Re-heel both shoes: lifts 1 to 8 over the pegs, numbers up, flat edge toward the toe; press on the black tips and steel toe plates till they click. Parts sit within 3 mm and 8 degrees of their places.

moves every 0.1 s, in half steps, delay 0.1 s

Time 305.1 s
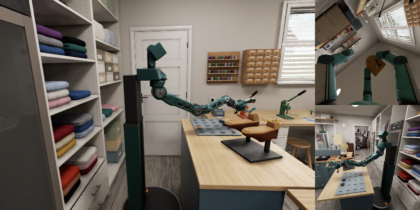C512 R700568586597488521481411541058t500454652i528516653m472516653e578575568

R508480393562528496500
R504484391562528496500
R501488388564530497500
R496490389566530495500
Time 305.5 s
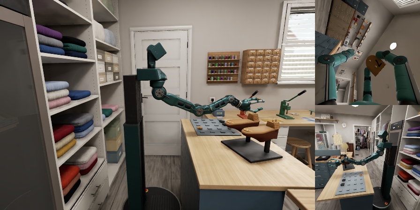C512 R702562560598483489482402496058t500454652i528516653m472516653e579574560

R492494390566530495500
R488500391566530495500
R483504394568530498500
R478506399570530498500
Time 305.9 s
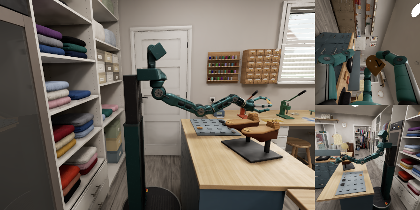C512 R700561536592492462474414455058t500454652i528516653m472516653e580573552

R477500405570530496500
R474494411570530496500
R472490419570528496500
R469492424570526496500
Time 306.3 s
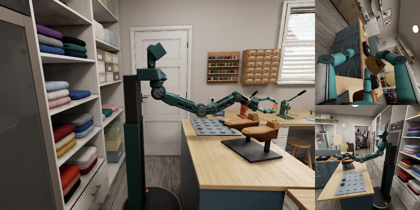C512 R695562515582515444459446426058t500454652i528516653m471516653e581570543

R467494432570526498500
R468494438572524499500
R466494448572524497500
R465496454572522497500
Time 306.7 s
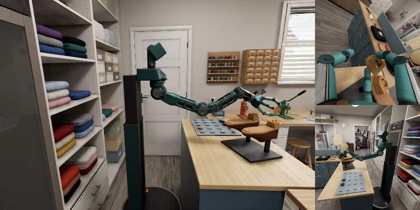C512 R688561500572543445444489418058t500454652i528516653m471516653e581565533

R465496464572520499500
R464496468572520499500
R462498476574518499500
R461498480574516497500
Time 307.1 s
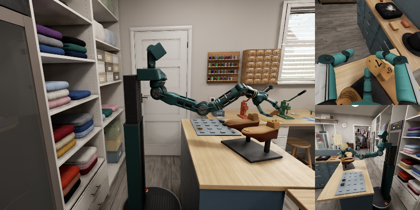C512 R680561493565566464432530433058t500454652i528516653m471516653e578562523

R460498486574514497500
R460500488572512499500
R463504492566508499500
R468508495553506499500
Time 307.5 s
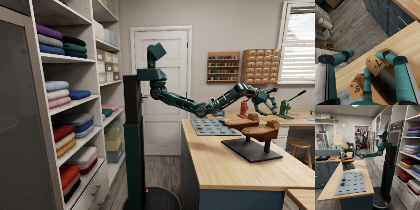C512 R673561490564576492428557461058t500454652i528516653m471516653e574563514

R482508498533504501500
hold
hold
hold
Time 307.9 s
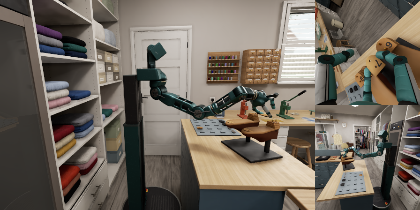C512 R668562490565575514427566484058t500454652i528516653m472516653e570565510

hold
hold
R510502480
R523504458502502502500
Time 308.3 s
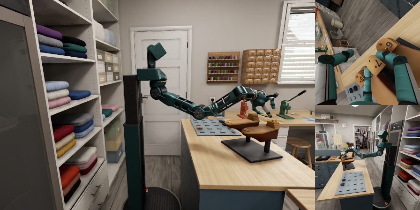C512 R668562490565575514427566484058t500454652i528516653m472516653e570565510

R530504445501502504500
R527506448
R515506468500502502500
R504508489
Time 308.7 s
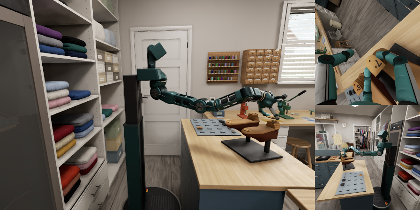C512 R673563480563576514425565485058t500454652i528516653m472516653e572551506

R502510500
R502510502
R500512502
R500512500
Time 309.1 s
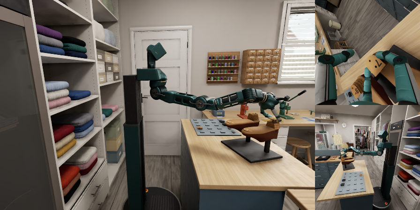C512 R674565479563577513425564485058t500454652i528516653m472516653e572549505

hold
hold
hold
hold
R500504500
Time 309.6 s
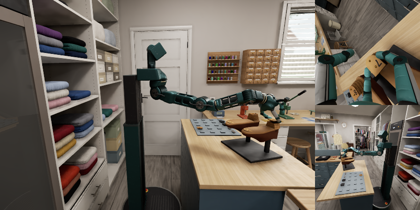C512 R674566479563577513425564485058t500454652i528516653m472516653e572550505

R500508500
R500512500
R500510500
hold
